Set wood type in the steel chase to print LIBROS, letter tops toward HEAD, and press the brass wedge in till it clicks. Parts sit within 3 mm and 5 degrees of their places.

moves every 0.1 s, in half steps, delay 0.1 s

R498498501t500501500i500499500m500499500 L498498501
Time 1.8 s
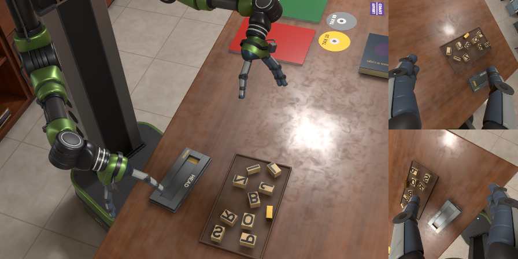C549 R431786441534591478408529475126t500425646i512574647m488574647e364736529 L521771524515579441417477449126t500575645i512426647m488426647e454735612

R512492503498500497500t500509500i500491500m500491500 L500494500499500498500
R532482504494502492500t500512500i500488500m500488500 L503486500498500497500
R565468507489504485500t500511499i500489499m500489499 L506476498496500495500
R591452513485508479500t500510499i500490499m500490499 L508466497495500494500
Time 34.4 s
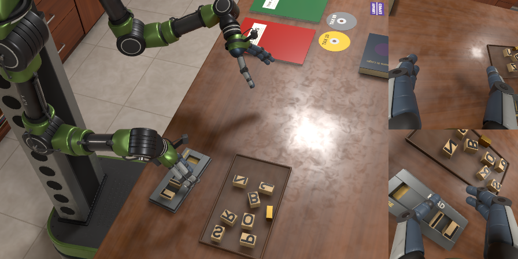C549 R466817480561578484527461412048t500467645i512532646m488532646e357784501 L523797568560568458454487412126t500575645i512426647m488426647e414782605

R557484483413422482500
R560488484408426493500
R560490484406426504500
R563494484406428514500
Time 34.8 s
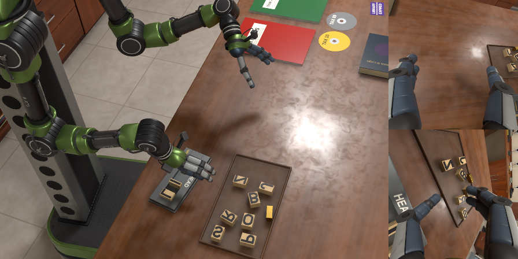C549 R477814477578561483552423463048t500467645i512532646m488532646e360784499 L523797568560568458454487412126t500575645i512426647m488426647e414782605

R563496484410430526500
R564500483413430536500
R563502481418428544500
R561506483424426552500
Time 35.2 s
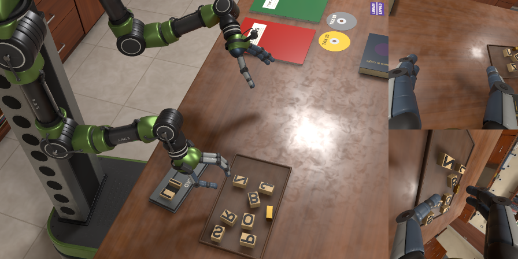C549 R488813474577561484563429531048t500467645i512532646m488532646e372785496 L523797568560568458454487412126t500575645i512426647m488426647e414782605

R560508484435422560500
R560510484444420566500
R559514482453416568500
R557516483464414570500
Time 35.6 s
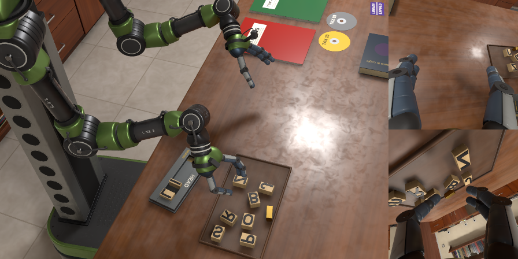C549 R498815471559579488553473580048t500467645i512532646m488532646e390783496 L523797568560569458454487412126t500575645i512426647m488426647e414782605

R553520484474416570500
R549520486484420566500
R541520488493432555500
R530518490499446543500
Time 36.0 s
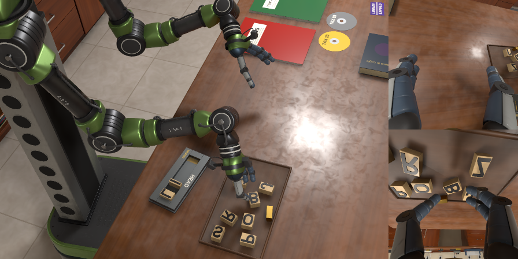C549 R508819468526596494511503599048t500467645i512532646m488532646e409776494 L523797568560569458454487412126t500575645i512426647m488426647e414783605

R517512493502466526500
R506506495499482513500
hold
hold
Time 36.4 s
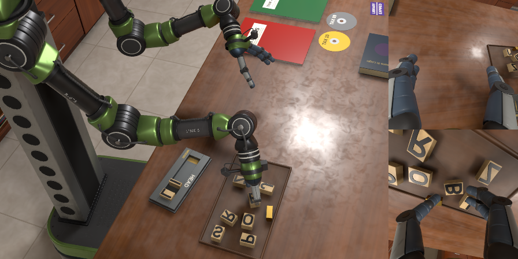C549 R512822467507600498486503599048t500467645i512532646m488532646e419771492 L523797568560569458454487412126t500575645i512426647m488426647e414783605

hold
R498512504503502508500
R498526504505502514500
R500534503
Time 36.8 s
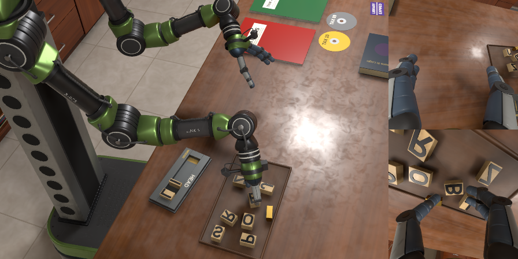C549 R511823467506600498484503599048t500467645i512532646m488532646e419771493 L523797568560568458454487412126t500575645i512426647m488426647e414783605

R498534501502500506500
R498526501
R497518500t500504500i500496500m500496500
Ri500495500
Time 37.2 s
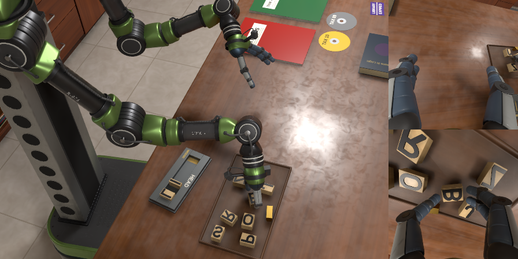C549 R512829468500600500485500599048t500467645i512532646m488532646e422769492 L523797568560569458454487412126t500575645i512426647m488426647e414783605

Rt500501500i500499500m500499500
Rt500507499i500495499m500495499
Rt500502500i500498500m500498500
Rt500506499i500495499m500495499
R498496501t500511497i500491498m500491498
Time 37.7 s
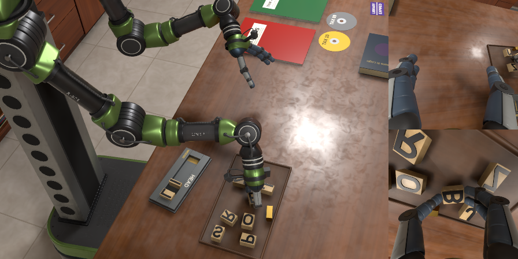C549 R511830467500600500485500599039t500471645i512528646m488528646e422769492 L523797568560568458454487412126t500575645i512426647m488426647e414783605

R498482501
R496464501
R488452504498496487500t500508499i500492499m500492499
R474448509494490472500t500507499i500493499m500493499
R452454515487482448500m500494499
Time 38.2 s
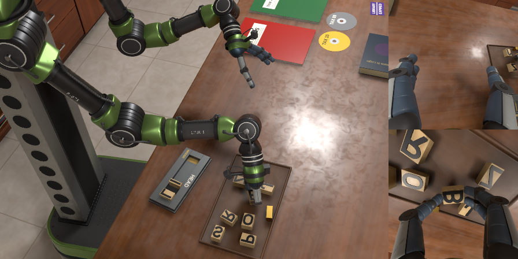C549 R511825468502600500484500599037t500473645i512527646m488527646e421770492 L523797568560569458454487412126t500575645i512426647m488426647e414783605

R432456522480476428500t500506499i500495499m500495499
R411462530471470415500t500505499i500496499m500496499
R395464536467464413500t500504499i500497499m500497499
R377470545460456425500m500498500
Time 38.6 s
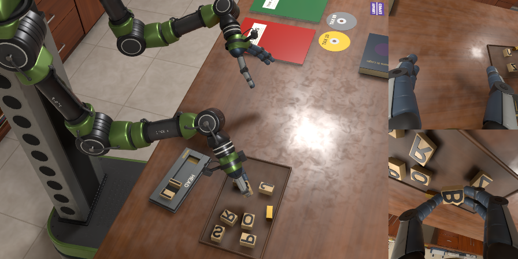C549 R503818471538592492475519595038t500472645i512527646m488527646e391782496 L523797568560568458454487412126t500575645i512426647m488426647e414783605

R363478553459450443500t500503500i500497500
R357490559462448481500t500504499
R363504557469450518500m500496499
R385514546478458551500i500496499
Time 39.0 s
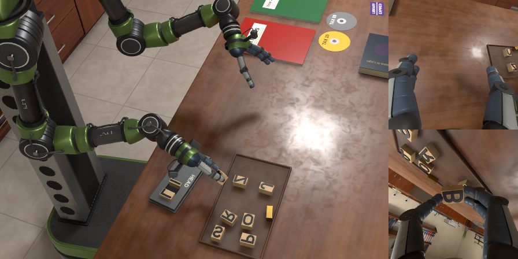C549 R481813479569571487463550578039t500472645i512528647m488528647e350783496 L523797568560568458454487412126t500575645i512426647m488426647e414782605

R407522538485462568500t500503499
R423526534490466579500m500497499
R433530531495468582500t500503500
R446530527498474573500t500505499
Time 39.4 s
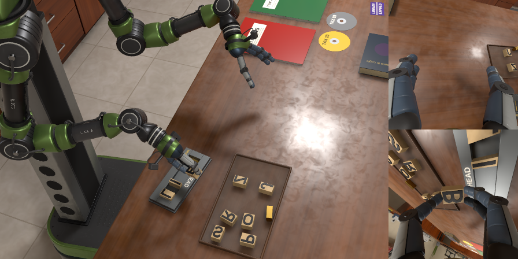C549 R463817486544589492431539561038t500471645i512527647m488527646e341780494 L523797568560568458454487412126t500575645i512426647m488426647e414782605

R458528521501480559500t500506499i500496499m500496499
R474520512501488536500
Rt500505499
R496502501502498506500
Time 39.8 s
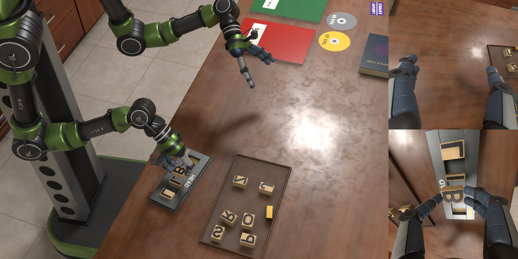C549 R455822490510599495415511551038t500472645i512527646m488527646e349783495 L523797568560569458454487412126t500575645i512426647m488426647e414782605

Rt500504499
hold
R498500501
R500508503m500497500
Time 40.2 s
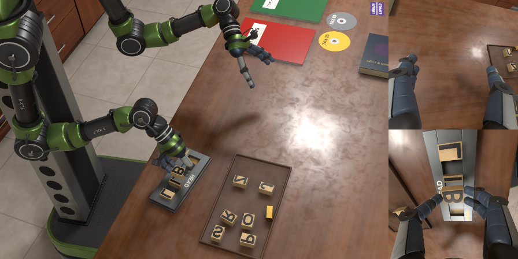C549 R454822490507600496414508550038t500472645i512527646m488527646e350783495 L523797568560568458454487412126t500575645i512426647m488426647e414782605

R500518503501500502500
R498524501
R498520501
R497514500
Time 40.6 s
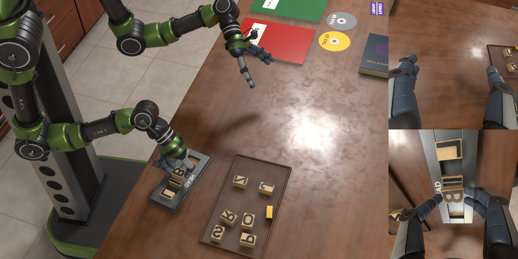C549 R454825491506600496414507550038t500472645i512527646m488527647e350783495 L523797568560568458454487412126t500575645i512426647m488426647e414782605

R497510500i500497499
R496506501
hold
R497504502501498504500
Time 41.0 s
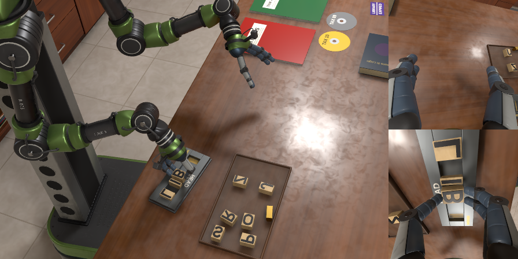C549 R454827491506600496414507550038t500472645i512527646m488528647e350783495 L523797568560568458454487412126t500575645i512426647m488426647e414782605

R500506500503498508500
R502508496505500511500
R501508494507500513500
R496506488t500505499m500496499
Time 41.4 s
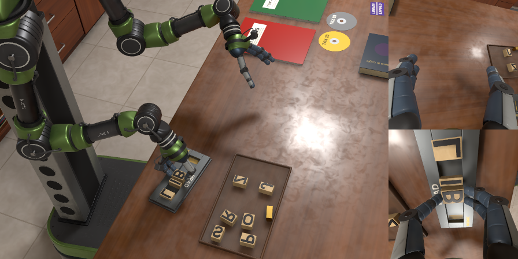C549 R454828491503600498413503550038t500471645i512527646m488527647e352783496 L523797568560568458454487412126t500575645i512426647m488426647e414782605

R490502483
R486500478
R484498475
R484500475
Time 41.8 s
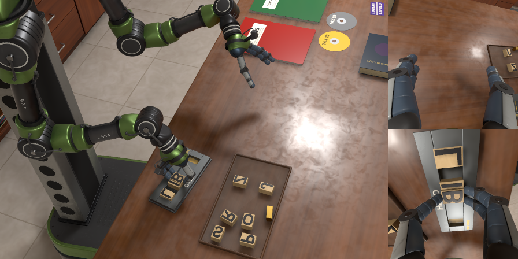C549 R453829488499600500413499550038t500472645i512527646m488527646e353783497 L523797568560568458454487412126t500575645i512426647m488426647e414782605

R485500476
R489500481
hold
R495498494
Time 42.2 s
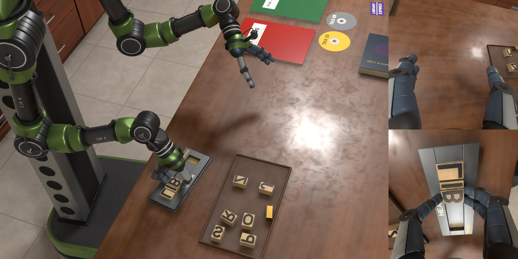C549 R451829484499600500413499550038t500472645i512527646m488527646e350783498 L523797568560568458454487412126t500575645i512426647m488426647e414782605

hold
hold
R498500501
hold
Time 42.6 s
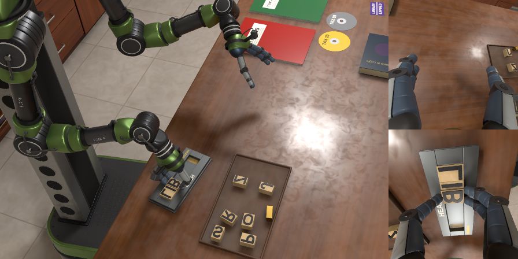C549 R450829483499600500413499550038t500472645i512527646m488527646e350783498 L523797568560568458454487412126t500575645i512426647m488426647e414782605

Rt500503500i500497500m500497500
Rt500501500i500499500m500499500
Rt500499500i500501500m500501500
Rt500498500i500502500m500502500
Rt500497500i500503500m500503500
hold
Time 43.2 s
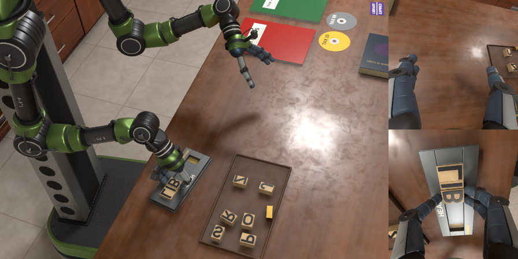C549 R450829483499600500413499550041t500470645i512529646m488529647e350783498 L523797568560568458454487412126t500575645i512426647m488426647e414782605

Rt500498500m500502500
Rt500498500
R499496498
R500478497499500496500
R505458494498500487500m500501500
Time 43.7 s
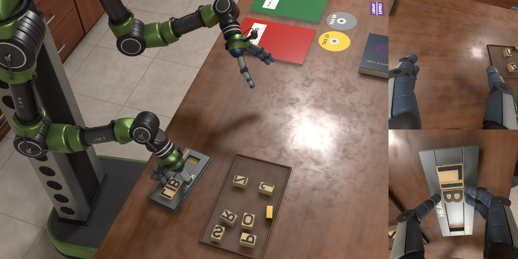C549 R450829483499600500413499550046t500467645i512531646m488531647e350783498 L523797568560568458454487412126t500575645i512426647m488426647e414782605

R518448484493502463500i500501500
R535450470487502438500
R555454453481506415500
R573456440477506408500
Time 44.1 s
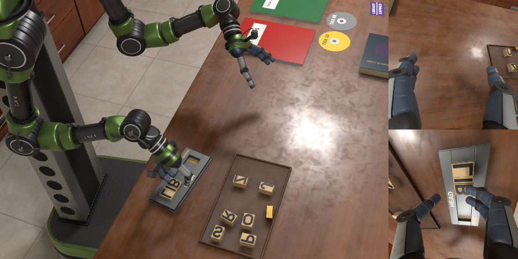C549 R455821480522597495416522550047t500467645i512531646m488532647e344782499 L523797568560568458454487412126t500575645i512426647m488426647e414782605

R594464429479504424500
R610476420483504453500
R612492419495506494500
R604506425506508528500
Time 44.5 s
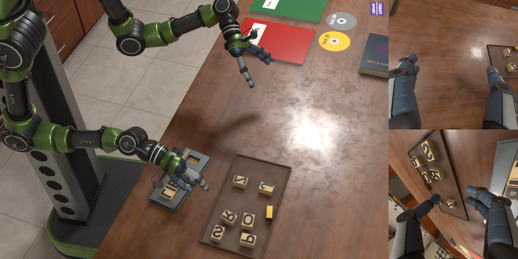C549 R472815467558580483434558548047t500467645i512532646m488532647e341780502 L523797568560568458454487412126t500575645i512426647m488426647e414782605

R589516435514506554500
R579522445520504569500
R563522457523502570500
R548522468522500561500
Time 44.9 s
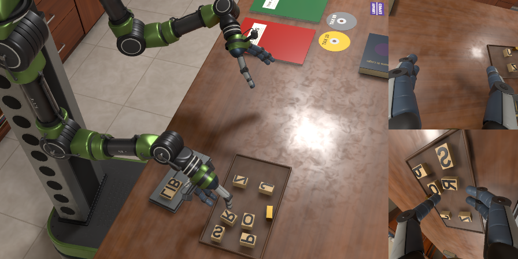C549 R487819456530595489422531555047t500467645i512532646m488532647e370785496 L523797568560569458454487412126t500575645i512426647m488426647e414782605

R530518480513500542500
R515510489506500523500
hold
hold
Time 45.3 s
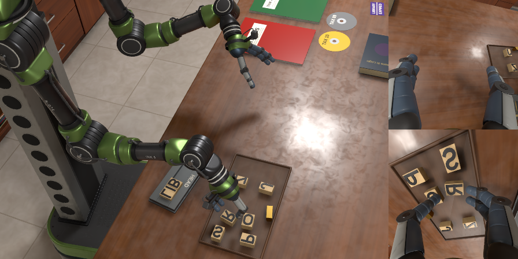C549 R492822452506600497418507557047t500467645i512532646m488532647e392782489 L523797568560569458454487412126t500575645i512426647m488426647e414783605

hold
hold
R500514500503502508500
R500528500505502514500
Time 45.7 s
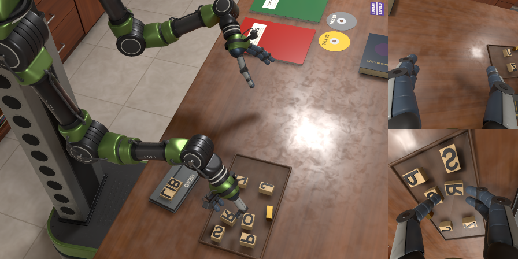C549 R492822452506600497418507557047t500467645i512532646m488532647e392782489 L523797568560568458454487412126t500575645i512426647m488426647e414783605

R499536498
R499534498502500506500
R497526500
R498518501t500504500i500496500m500496500
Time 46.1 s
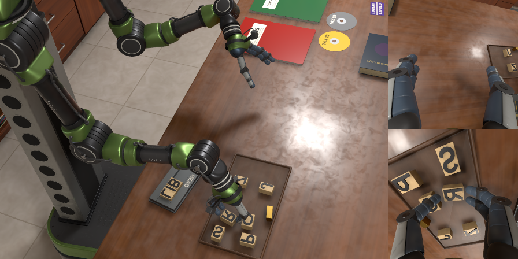C549 R492828452500600500418500557047t500467645i512532646m488532647e395781488 L523797568560569458454487412126t500575645i512426647m488426647e414782605

Ri500497500
R498504501t500513497i500490498m500489498
Rt500503500i500498500m500497500
R497496500t500508498i500493499m500493498
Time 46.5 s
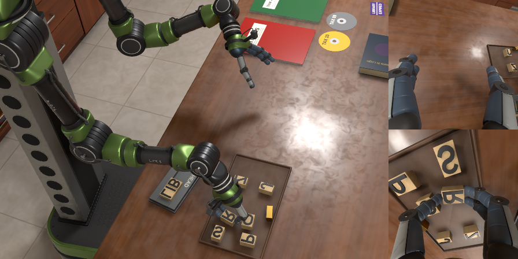C549 R492830452500600500418500557038t500472645i512528646m488527647e395781488 L523797568560568458454487412126t500575645i512426647m488426647e414783605

R497482500t500507499i500494499
R497466502500500497500
R488450511495500484500t500506499i500495499m500495499
R475444523488498467500i500496499
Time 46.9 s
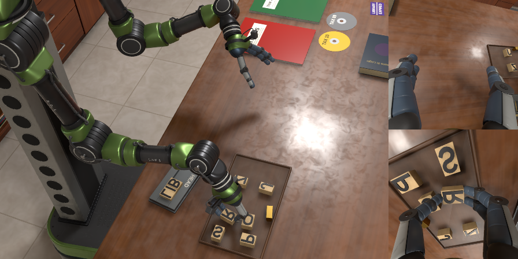C549 R492827452501600500418501557038t500472645i512527646m488527646e395781488 L523797568560569458454487412126t500575645i512426647m488426647e414783605

R454448538479498441500t500505499m500496499
R439452552474498423500t500504499
R429462562477498420500i500497499
R428468564482496427500m500496500
